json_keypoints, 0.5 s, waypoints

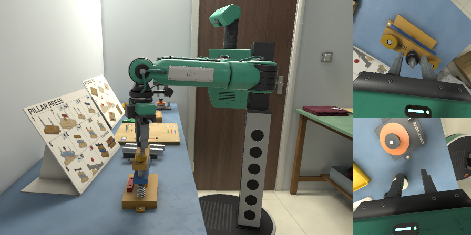R 526 -336 120, -1 0 -100, -100 4 1, 40. L 265 798 169, 0 0 -100, -61 79 0, 39. Base. Camera 6 1505 431, 21 -95 -24, -98 -22 2
{"right": {"points": [527.6, -336.5, 239.7, 556.0, -337.3, 119.2, 495.8, -334.9, 120.1]}, "left": {"points": [264.9, 797.9, 289.0, 247.2, 821.3, 169.0, 283.1, 774.9, 169.0]}, "base": [0.0, 0.0, 0.000]}

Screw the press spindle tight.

{"right": {"points": [528.0, -336.0, 239.5, 555.8, -337.8, 118.9, 495.7, -335.6, 120.0]}, "left": {"points": [264.7, 797.8, 289.4, 240.8, 811.9, 169.3, 290.2, 784.2, 169.5]}, "base": [-0.1, -0.4, -0.001]}
